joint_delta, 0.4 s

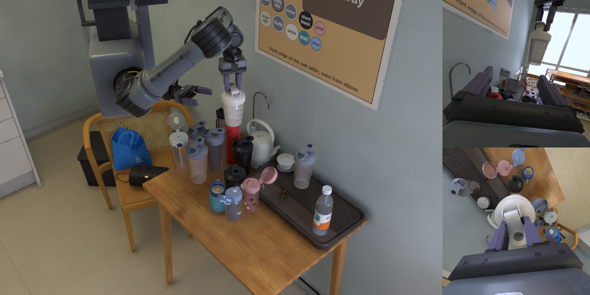R joints 134 20 -111 114 -69 36 90, 402 -66 514, 0 0 -100, -100 -5 0, 34. L joints -14 71 -59 132 40 24 -150, 313 148 355, 69 -70 17, -71 -70 0, 94. Torso joints 539. Base. Camera 87 -1533 1410, 14 77 -62, 98 -19 -2

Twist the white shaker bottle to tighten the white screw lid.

R500500501501500500501466 L500498499499501502499500 B463511504
